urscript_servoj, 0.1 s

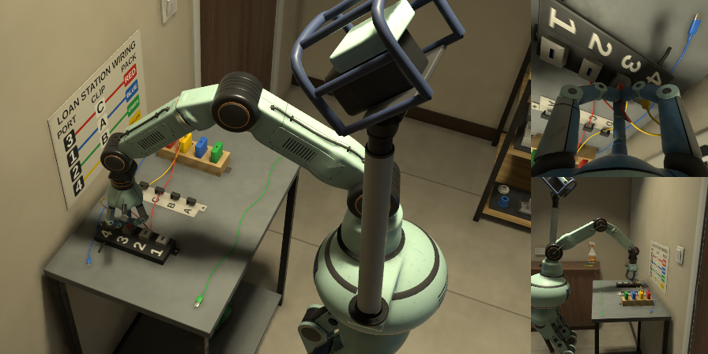R joints -12 47 78 -2 48 13, 573 124 53, 0 0 -100, 100 -1 0, 1, tips 0 -8 130, 8 4 130, -7 4 131. Torso joints 290. Base. Camera -129 1140 1435, 22 -67 -70, -93 -36 5
servoj([-0.2063, 0.8239, 1.3592, -0.0298, 0.8429, 0.2346])
rq_move(254)
set_thumb([0.000, -0.008, 0.130])
set_index([0.008, 0.004, 0.130])
set_middle([-0.007, 0.004, 0.131])
set_torso([0.290])
set_base([0.000, 0.000, 0.0000])

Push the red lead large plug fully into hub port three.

servoj([-0.2054, 0.8254, 1.3595, -0.0297, 0.8463, 0.2337])
rq_move(255)
set_thumb([0.000, -0.003, 0.127])
set_index([-0.001, -0.001, 0.124])
set_middle([0.002, -0.001, 0.125])
